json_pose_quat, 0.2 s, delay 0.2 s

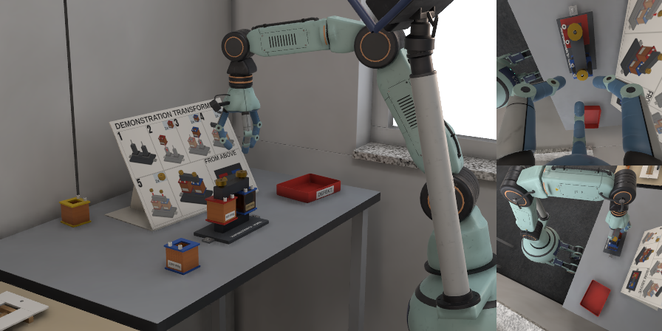R 489 46 217, -1 -1 -100, 71 -71 0, 49, tips 0 -32 147, 28 16 147, -28 16 147. Base. Camera -474 1721 717, 47 -84 -28, -87 -49 -1
{"arm": {"position": [0.489, 0.046, 0.217], "rotation": [0.002, 0.924, 0.382, -0.004], "gripper": 0.049, "thumb": [0.000, -0.032, 0.147], "index": [0.028, 0.016, 0.147], "middle": [-0.028, 0.016, 0.147]}, "base": [0.000, 0.000, 0.000]}

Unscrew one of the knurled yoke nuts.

{"arm": {"position": [0.490, 0.044, 0.209], "rotation": [0.002, 0.926, 0.378, -0.004], "middle": [-0.028, 0.017, 0.147]}}
